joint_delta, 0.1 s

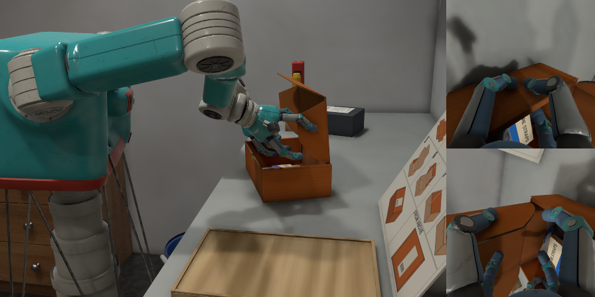R joints 104 41 -105 118 24 -70 -23, 546 -66 139, 85 18 -50, -50 58 -64, 81, tips 0 -48 124, 46 0 123, 0 46 123, -47 0 123. L joints 87 47 -89 113 49 -73 -38, 517 138 49, 55 1 -84, 57 73 38, 10, tips 0 14 121, 14 0 122, 0 -10 122, -10 0 122. Torso joints 309. Base. Camera 354 -1105 447, 2 96 -30, 100 -3 -4

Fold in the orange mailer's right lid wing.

R503486502506500497495497t500504500i500500500m500500500r500500501 L498498497498498504496490t500479485i465497470m501529478r530497475
